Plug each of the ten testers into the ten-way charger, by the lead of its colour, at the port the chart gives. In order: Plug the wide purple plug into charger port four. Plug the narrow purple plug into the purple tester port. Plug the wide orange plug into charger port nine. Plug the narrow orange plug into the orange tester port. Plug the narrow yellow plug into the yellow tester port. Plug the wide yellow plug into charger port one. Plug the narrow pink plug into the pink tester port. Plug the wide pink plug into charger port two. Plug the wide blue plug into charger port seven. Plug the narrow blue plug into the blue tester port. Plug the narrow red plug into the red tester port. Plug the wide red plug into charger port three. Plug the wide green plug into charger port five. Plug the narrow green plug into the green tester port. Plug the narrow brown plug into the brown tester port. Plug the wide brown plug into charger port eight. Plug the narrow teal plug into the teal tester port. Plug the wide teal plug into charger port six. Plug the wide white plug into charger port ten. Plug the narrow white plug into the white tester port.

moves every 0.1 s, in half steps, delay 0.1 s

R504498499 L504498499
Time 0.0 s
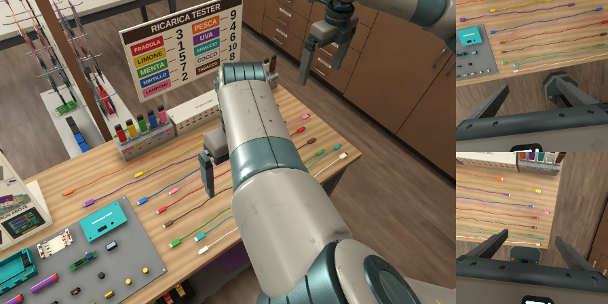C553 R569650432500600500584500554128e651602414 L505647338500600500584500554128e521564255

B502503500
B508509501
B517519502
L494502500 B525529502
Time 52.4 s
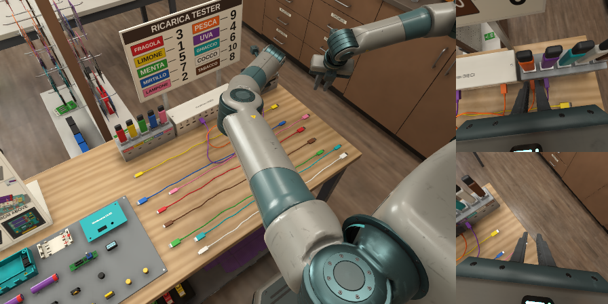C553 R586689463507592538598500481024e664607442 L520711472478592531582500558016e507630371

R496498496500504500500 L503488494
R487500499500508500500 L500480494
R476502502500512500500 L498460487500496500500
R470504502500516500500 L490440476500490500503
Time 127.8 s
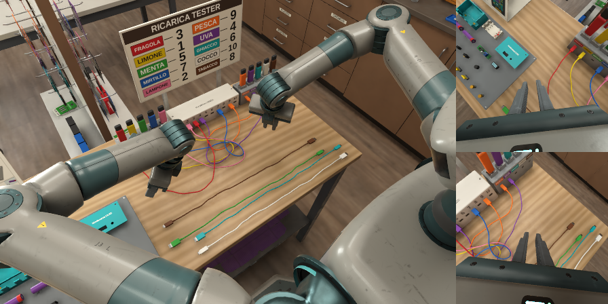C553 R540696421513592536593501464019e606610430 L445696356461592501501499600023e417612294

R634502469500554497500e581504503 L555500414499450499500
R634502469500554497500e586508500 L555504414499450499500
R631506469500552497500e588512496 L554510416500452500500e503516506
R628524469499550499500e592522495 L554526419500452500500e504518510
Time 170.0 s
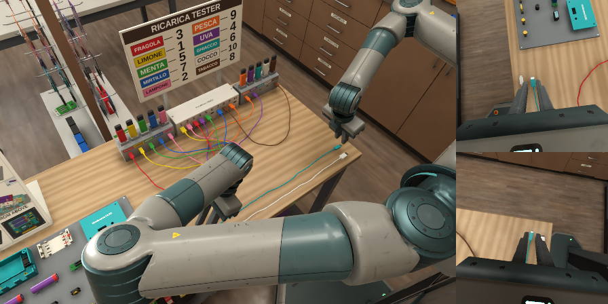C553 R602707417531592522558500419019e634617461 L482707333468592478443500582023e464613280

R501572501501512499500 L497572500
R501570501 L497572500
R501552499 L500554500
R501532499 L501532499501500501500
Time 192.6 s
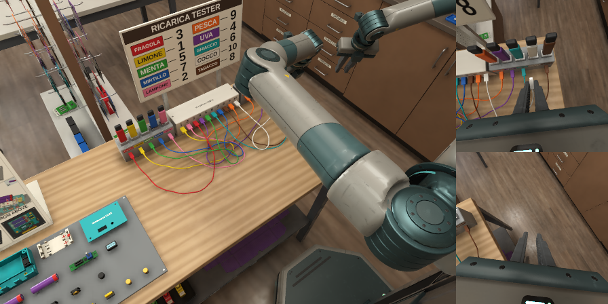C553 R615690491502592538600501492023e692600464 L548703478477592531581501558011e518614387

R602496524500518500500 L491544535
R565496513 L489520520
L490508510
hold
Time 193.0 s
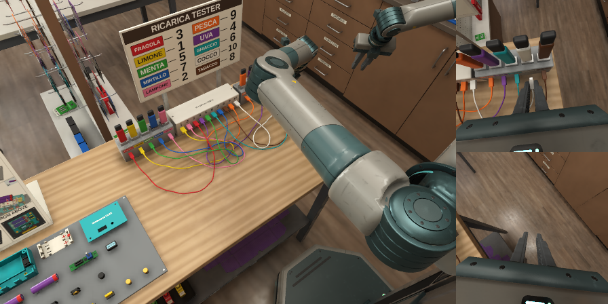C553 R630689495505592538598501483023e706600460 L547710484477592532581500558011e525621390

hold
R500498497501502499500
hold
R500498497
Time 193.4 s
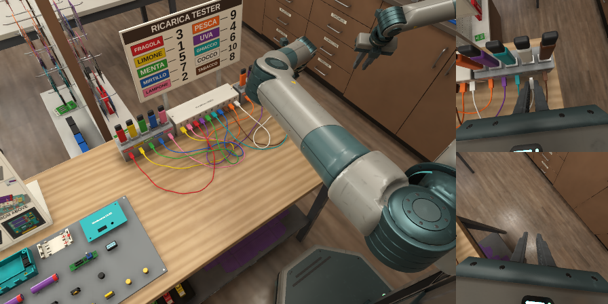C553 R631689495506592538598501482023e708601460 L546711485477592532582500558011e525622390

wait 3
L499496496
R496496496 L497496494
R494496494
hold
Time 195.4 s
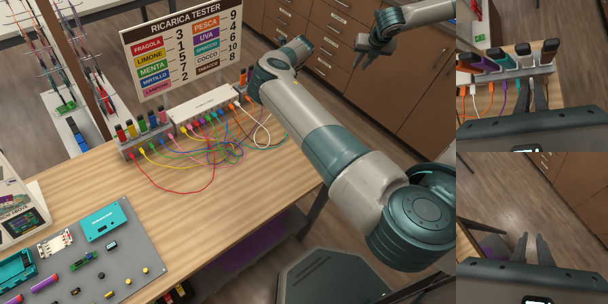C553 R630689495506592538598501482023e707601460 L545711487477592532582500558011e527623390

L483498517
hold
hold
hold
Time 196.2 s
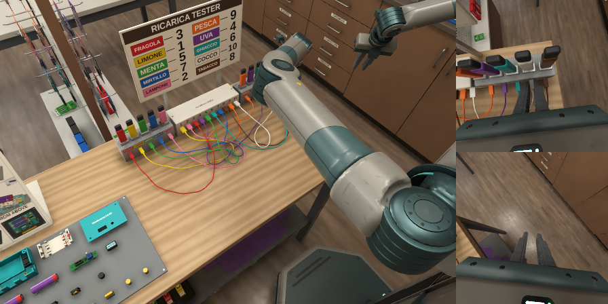C553 R631689495506592538598501482026e706601460 L544711488478593530582500558011e529624391

R447490477500490500529 L496498499503500503505
R432486470500488500500 L497498497
R422484460500484500500 L497492494
R415480459500482500500 L498482493
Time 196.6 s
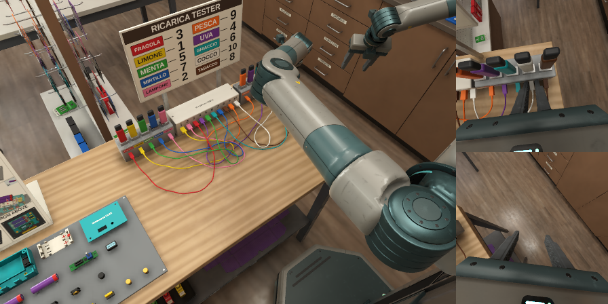C553 R623688492504592539599501487070e702600462 L543711489477592531582501558016e528623391

R412480456500482500500e421482515 L498458487
R410480457500482500500 L497432477501500499540
R409482456500482500500 L482408458501498499540
R409482456500482500500 L465396438500496500540
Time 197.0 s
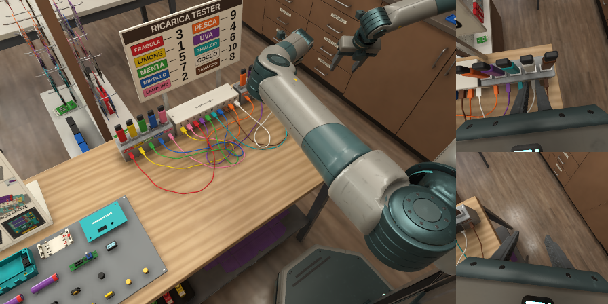C553 R609685486501592539600501496070e691597464 L543705487477592532582500558034e526620391

R409482456500482500500 L441404417500496500521
R409482456500482500500 L422422402500494500500
R409480456500482500500 L407444392499494499500
R409480456500482500500 L398460390499494499500
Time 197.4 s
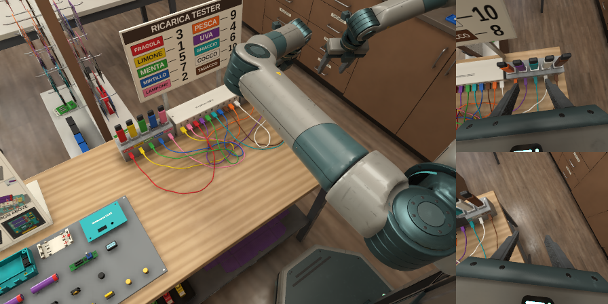C553 R595683480497592539600500506070e679595466 L534691476476592532580500560070e512608383

R409482456501482501500e418488498 L395468387
R410482457501482501500 L392472387497496500500
R410482457501482501500 L394472385497494500500
R409480456500482500500 L391472385
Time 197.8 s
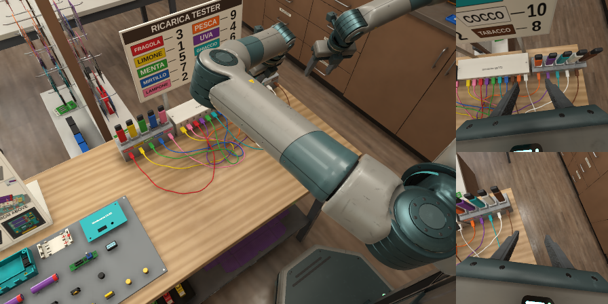C553 R581681474494592539599500515070e666593466 L518686459476592531579500562070e495602369

R409482456500482500500 L392474384499494499500
R409482456500482500500 L391474385499494499500
R410482457500482500500 L392474387499494499500
R412482456500482500500 L394474388
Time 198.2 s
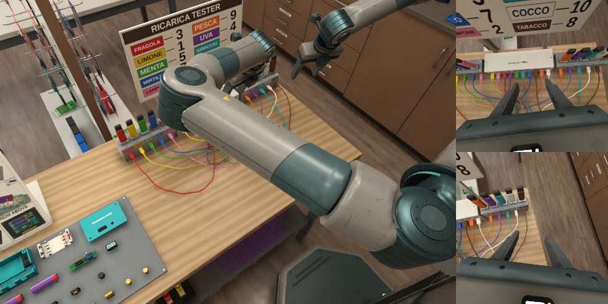C553 R567678468490592538597500524070e654592464 L501682442475592531577500564070e481599351

R413482457500482503500e422494480 L397474388499494501500
R412482456500482503500 L397472388499494501500
R412480459500482503500 L397472388e459490376
R412480459500482500500 L395472390500494500500e464494373
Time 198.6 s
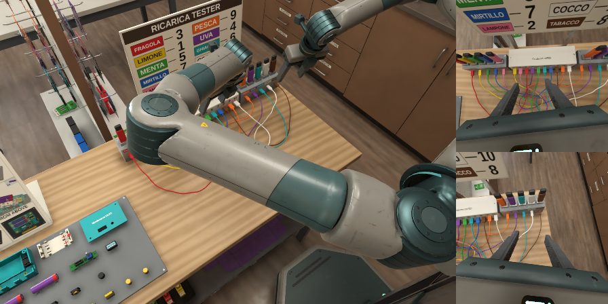C553 R553676461487592537594500534070e642591462 L484678425474592530575500566070e471597331

R417482459500482500500 L395472390500494500500e472494374
R425484463500484500500 L400474394
R440486470501488501500 L414476408497496500500
R454490478500490503500 L433480426497496500500
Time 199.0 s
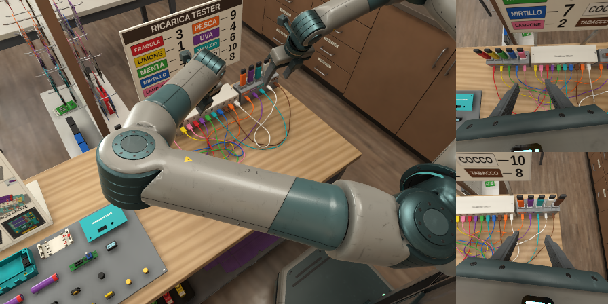C553 R540673456484592535591500542070e631590458 L468674409473592529573500568070e466596310

R474494486 L460486452
hold
hold
hold
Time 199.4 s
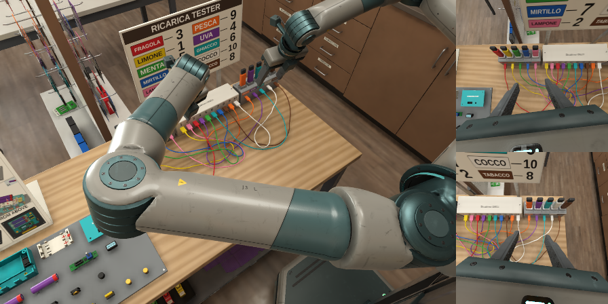C553 R535672453482592535589501545070e627590456 L461672401473592528572500569070e465596300

hold
hold
hold
hold
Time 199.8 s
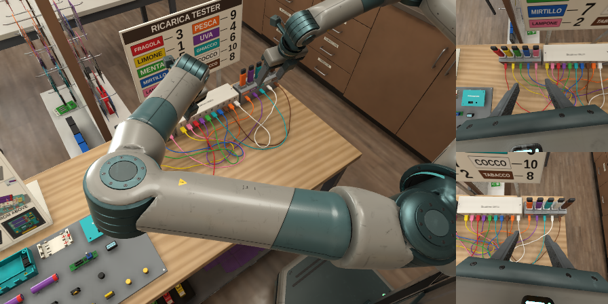C553 R535672453482592534589501545070e627590456 L461672401473592528572500569070e465596299

hold
hold
hold
R504498501
R507498501 L507498501
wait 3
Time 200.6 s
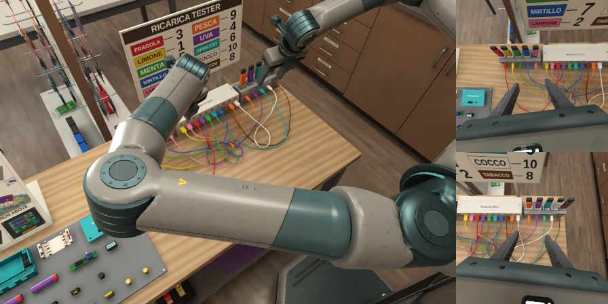C553 R535672454482592534589501545070e627590456 L461672401473592528572500569070e465596300

hold
hold
hold
hold
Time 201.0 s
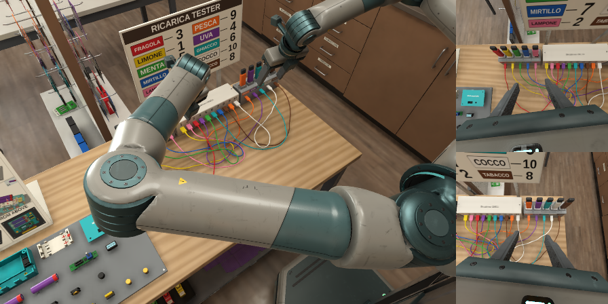C553 R536672454482592534589501545070e627590456 L461672402473592528572500569070e465596300

hold
hold
hold
hold
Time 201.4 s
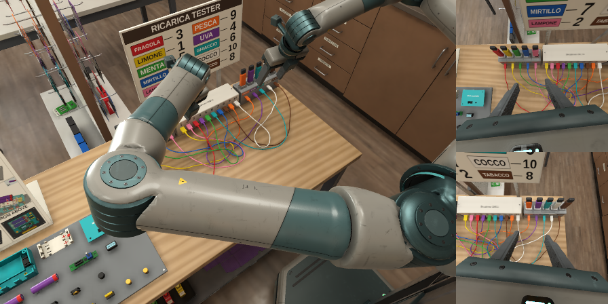C553 R536672454482592534589501545070e627590456 L461672402473592528572500569070e465596300

done
